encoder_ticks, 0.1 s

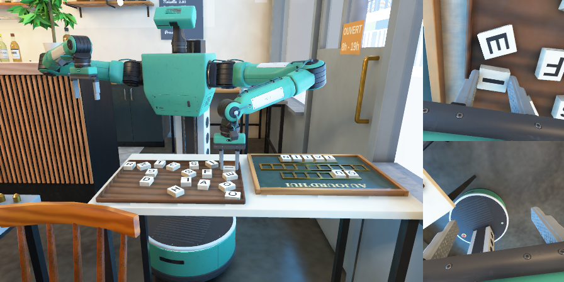R joints 108 70 -84 133 -69 102 -104, 387 -299 254, 0 0 -100, -18 -98 0, 110. L joints 100 67 -116 121 84 -73 65, 469 340 30, 1 0 -100, 19 -98 0, 43. Torso joints 567. Base. Camera 1423 530 429, -92 -25 -30, -26 97 -1
3280,2846,1092,3559,1259,3211,864,110,3182,2815,727,3426,3000,1214,2782,43,567,0,0,2048

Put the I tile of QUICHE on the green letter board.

3278,2846,1091,3561,1256,3209,864,110,3208,2825,731,3432,3022,1193,2761,34,569,0,0,2048
